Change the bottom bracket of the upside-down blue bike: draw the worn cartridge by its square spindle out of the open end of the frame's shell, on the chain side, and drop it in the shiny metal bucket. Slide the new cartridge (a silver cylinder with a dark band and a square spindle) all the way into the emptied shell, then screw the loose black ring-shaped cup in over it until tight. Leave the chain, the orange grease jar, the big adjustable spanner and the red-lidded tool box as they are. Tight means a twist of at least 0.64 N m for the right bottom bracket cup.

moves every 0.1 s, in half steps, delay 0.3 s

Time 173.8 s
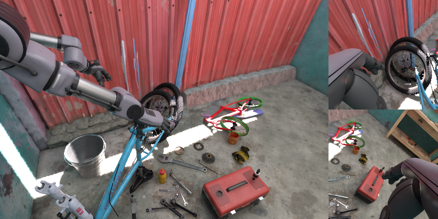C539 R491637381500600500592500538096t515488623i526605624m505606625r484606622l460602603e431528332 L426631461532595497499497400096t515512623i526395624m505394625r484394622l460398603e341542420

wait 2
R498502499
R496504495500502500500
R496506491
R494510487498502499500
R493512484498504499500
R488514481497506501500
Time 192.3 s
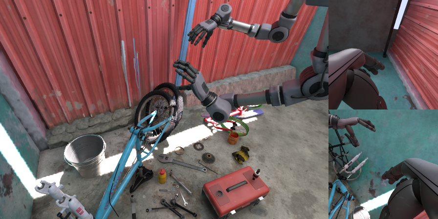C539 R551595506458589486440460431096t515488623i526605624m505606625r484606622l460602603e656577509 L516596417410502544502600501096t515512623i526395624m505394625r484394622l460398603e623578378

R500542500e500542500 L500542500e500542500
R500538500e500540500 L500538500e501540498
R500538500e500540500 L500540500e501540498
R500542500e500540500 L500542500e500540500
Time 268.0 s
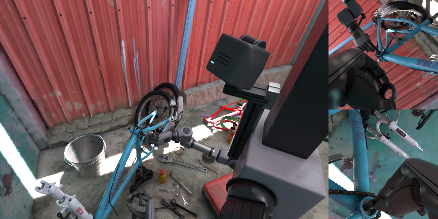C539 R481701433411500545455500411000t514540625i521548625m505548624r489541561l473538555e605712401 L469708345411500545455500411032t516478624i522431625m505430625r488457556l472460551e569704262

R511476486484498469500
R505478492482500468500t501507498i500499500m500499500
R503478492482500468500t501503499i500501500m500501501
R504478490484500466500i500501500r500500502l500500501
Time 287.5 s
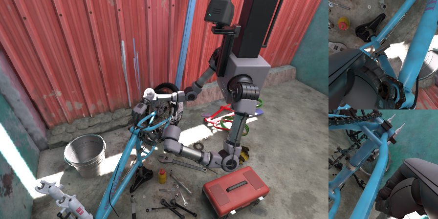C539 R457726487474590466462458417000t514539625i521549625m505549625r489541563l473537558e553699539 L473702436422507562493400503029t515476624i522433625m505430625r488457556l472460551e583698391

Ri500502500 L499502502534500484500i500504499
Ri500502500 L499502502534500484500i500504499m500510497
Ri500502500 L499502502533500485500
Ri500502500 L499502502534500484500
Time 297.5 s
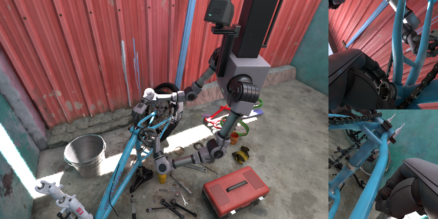C539 R457726487474590466462458417000t514539625i521549625m505549625r489541563l473537558e553699539 L473702438413469537452541422029t515476624i522434625m505431625r488457556l472460551e577707417

Ri500502500
R503500499i500502500
R507500497i500502500
R510500495i500502500
R511500493i500502500
R510500492i500502500
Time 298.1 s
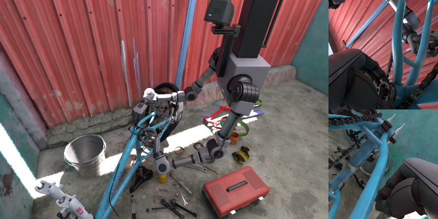C539 R458726487473590466462458417000t514539625i521549625m505549625r489541563l473537558e554699539 L473702438413469537452541422029t515476624i522434625m505431625r488457556l472460551e577707417

R510500492i500502500
R511502493i500502500
R510500495i500502500
R510500495i500502500
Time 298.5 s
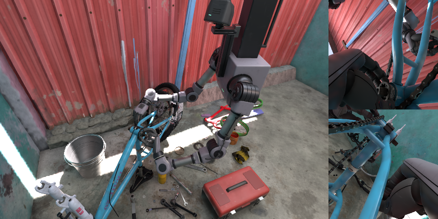C539 R460726486473590467462458417000t514539625i521549625m505549625r489541563l473537558e556700538 L473702438413469537452541422029t515476624i522434625m505431625r488457556l472460551e577707417

R501502498i500502500 L501500498
R498502499i500502500
R501500498i500502500
Ri500502500
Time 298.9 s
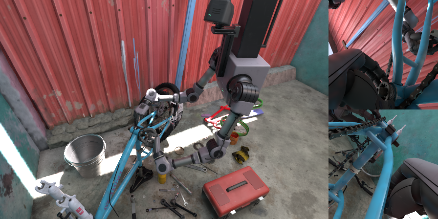C539 R461726486474590466462458417000t514539625i521549625m505549625r489541563l473537558e557701538 L473702438413469537452541423029t515476624i522434625m505431625r488457556l472460551e577707417

Ri500502500
Ri500502500
Ri500502500 Lt499492498m500506498
Ri500502500 Lt500498500i500501500m500501500
Ri500502500 Lt500501500i500499500m500499500
Ri500502500
Ri500502500 Lt499501500i500499500m500499500
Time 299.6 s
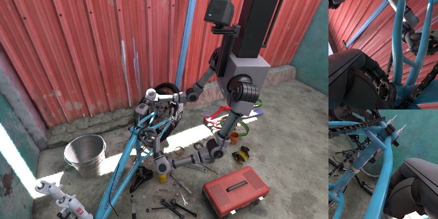C539 R461726486474590466462458417000t514539625i521549625m505549625r489541563l473537558e556701538 L473702438413469537452541423029t515476624i522434625m505431625r488457556l472460551e577707417

Ri500502500 Lt499501500i500499500m500499500
Ri500502500 Lt499504500i500496500m500496500
Ri500502500 Lt499507500i501492500m500495500r500502504l500501503
Ri500502500 Lt499508500r500501505l501502505
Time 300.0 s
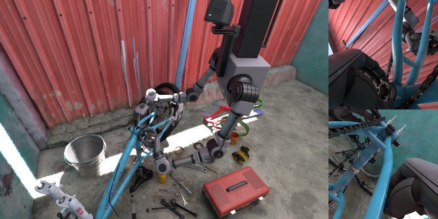C539 R461726486474590466462458417000t514539625i521549625m505549625r489541563l473537558e556701538 L473702438413469537452541422032t515478624i522432625m505429625r488457556l472460551e577707417

Ri500502500 Lt500508501r500501505l501502506
Ri500502500 Lt500507501r500501505
Ri500502500 Lt500506501r500501505l500500503
Ri500502500 L501500498r500501504l500500502
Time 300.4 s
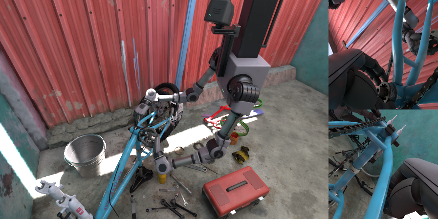C539 R461726486474590466462458417000t514539625i521549625m505549625r489541563l473537558e556701538 L473702438413469537452541422042t515482624i523425625m505424625r488458560l473462555e577707417

Ri500502500 L505500496
Ri500502500 L508500495
Ri500502500 L510500495t500502500
Ri500502500 L514500492t500501500
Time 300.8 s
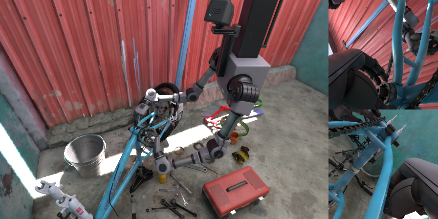C539 R461726486474590466462458417000t514539625i521549625m505549625r489541563l473537558e556701538 L473702437413469537452541422046t515486624i523424625m505424625r489460566l473462559e578707416

Ri500502500 L517500492501500498500t500497500
Ri500502500 L517500492503502495500t500495500
L511496493508504484500
Rl500501499 L505496496510506473500
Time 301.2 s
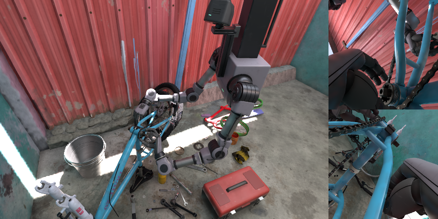C539 R461726486474590466462458417000t514539625i521549625m505549625r489541563l473537558e556701538 L476702436413469537452541422048t515488625i523424625m505424625r489460566l473462559e581708415

L502496497512508470500
L502494497512508470500
L502494497512508470500
L502496497514508471500
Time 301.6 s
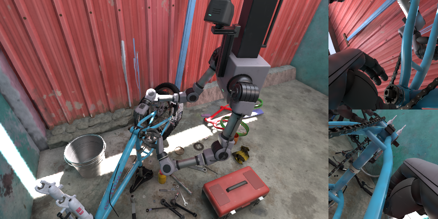C539 R461726486474590466462458417000t514539625i521549625m505549625r489541563l473538557e556701538 L478702435410480539456552427044t515483625i523424625m505424625r489460566l473462559e585708413

Rt501504498 L502496497510506476500
L502498497507504485500
Ri500502500m500499499
Rt501505499r500500499 L502500501501500498500
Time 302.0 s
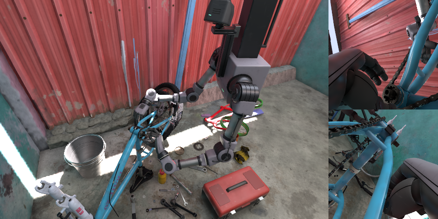C539 R461726486474590466462458417000t514539625i521549625m505549625r489541563l473538557e556701538 L478702435410496543466568435044t515483625i523424625m505424625r489460566l473462559e587708411

Ri500502500r500500498l500500499
Ri500502500
Rt501505498i500502500l500500498 L501500498
Ri500502500
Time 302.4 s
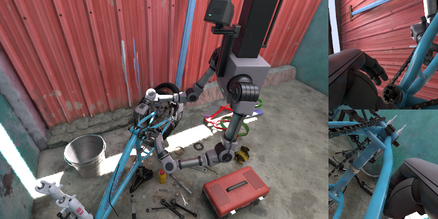C539 R461726486474590466462458417000t514539624i521549625m505549624r489541563l473538557e556701538 L478702435410500544469571437044t515483625i523424625m505424625r489460566l473462559e588708411

Ri500502500
Ri500502500r500500499 L503500499
Ri500502500
Ri500502500
Rt500504499i500502500
Ri500502500 Lt500499500
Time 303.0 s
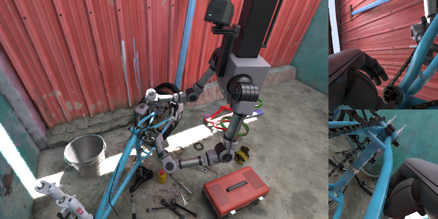C539 R461726486474590466462458417000t514539624i521549625m505549624r489541560l473538555e556701538 L478702435410500544469571437044t515483625i523424625m505424625r489460566l473462559e588708411

Ri500502500 Lt500495500i500504500m500504500
L500500500t500492500i499507500m500507500
L498500499510500495500t500490500i499510500m500510500
L500500500525500487500t500496499i500501500m500501500
L502500501548500476500t500500499i500500501m500501500
L502500501576500462500t500499500i500502500m500502500
Ri500503500 L502502501590500455500t500498500i500502500m500502500
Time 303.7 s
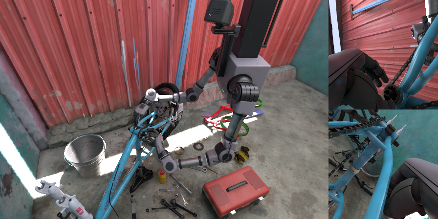C539 R461726486474590466462458417000t514539624i521548625m505549624r489541560l473538555e556701538 L478701434410500544471575441027t515474625i522432625m505432625r489460566l473462559e588709413

Ri500503500 L502502501595498454500t500501500i500502499m500501500
Ri500503500 L502502501594498453500t500499500i500502500m500502500
Ri500502500 L501500498594498453500t500498500i500502500m500501500
L503500499565498468500t501492499i500504499m500504499r500500499l500500499
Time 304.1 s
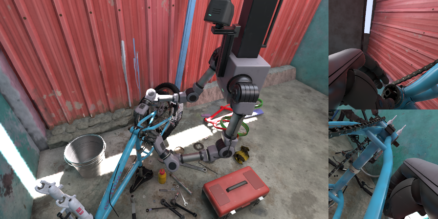C539 R461726486474590466462458417000t514539624i521549625m505549624r489541560l473538555e556701538 L478701435411500545497600493025t515473624i522433625m505433625r489460566l473462559e595712427

Ri500502500 L503500499527498486500t500499500i500501500m500501500r500500501l500500501
Ri500502500 L501500498t500499500i500501500m500501500r500500501
Ri500502500 L499500497500500500500t500496499i500503500m500502499r500500499l500500499
Lt500501500i500499500m500500501r500500499l500501500
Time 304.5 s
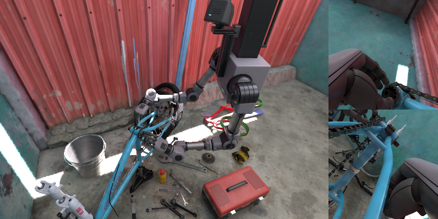C539 R461726486474590466462458417000t514539624i521549625m505549624r489541560l473538555e556701538 L478702435411500545524585547019t515470624i522436625m505435625r489460565l473462559e602712438

Lr500501500
Ri500503500 Lt500503501m500499501r500500501l500500501
Ri500503500 L497500501
Ri500503500 L492500505
